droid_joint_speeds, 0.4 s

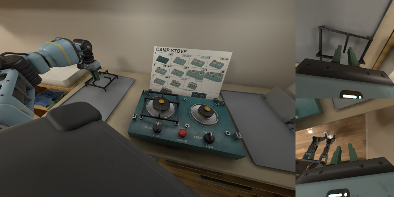R joints 118 70 -68 125 -72 110 35, 366 -328 220, -1 1 -100, 39 -92 -1, 23. L joints 113 79 -93 66 -89 88 2, 436 677 70, 0 1 -100, -27 96 1, 21. Torso joints 438. Base. Head 35 46. Camera 163 46 470, 57 40 -72, 57 -82 0

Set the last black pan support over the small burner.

[0.00, 0.00, 0.00, 0.00, 0.00, 0.00, 0.00, 0.79, -0.04, 0.00, -0.01, 0.00, 0.01, -0.05, 0.00, 0.81, 0.000, 0.000, 0.000, 0.000, 0.00, 0.00]
